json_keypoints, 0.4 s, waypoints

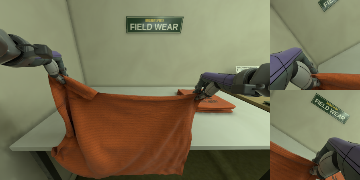R 530 -242 1046, 46 7 -88, 88 3 47, 0, tips 15 41 124, 22 50 126, 5 49 126, -12 47 122. L 540 264 1112, 46 10 -88, -86 -19 -47, 0, tips 13 -37 125, 21 -49 125, 3 -48 126, -13 -47 121. Base. Head 0 23. Camera 215 0 1203, 92 0 -39, 0 -100 0
{"right": {"points": [474.6, -250.7, 1152.3, 521.2, -242.3, 1041.6, 538.9, -241.8, 1050.9], "thumb": [14.9, 40.5, 124.4], "index": [22.0, 49.9, 125.6], "middle": [4.7, 48.6, 126.0], "ring": [-12.3, 46.7, 121.9]}, "left": {"points": [484.7, 251.7, 1217.7, 531.4, 261.7, 1107.1, 548.6, 265.4, 1116.5], "thumb": [13.3, -36.7, 124.5], "index": [21.5, -48.9, 125.2], "middle": [3.2, -48.5, 125.9], "ring": [-13.0, -47.0, 121.2]}, "base": [0.0, 0.0, 0.000], "head": [-0.002, 0.399]}

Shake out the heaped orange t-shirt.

{"right": {"points": [474.0, -250.9, 1152.9, 520.7, -242.6, 1042.3, 538.4, -242.1, 1051.6], "thumb": [21.2, 79.3, 101.3], "index": [17.3, 24.5, 111.4], "middle": [5.3, 34.4, 118.7]}, "left": {"points": [484.1, 251.7, 1218.4, 530.8, 261.7, 1107.8, 548.0, 265.5, 1117.3], "thumb": [20.9, -78.2, 101.6], "index": [17.8, -25.3, 112.6], "middle": [5.4, -35.3, 118.1]}, "base": [0.9, 0.0, 0.000]}
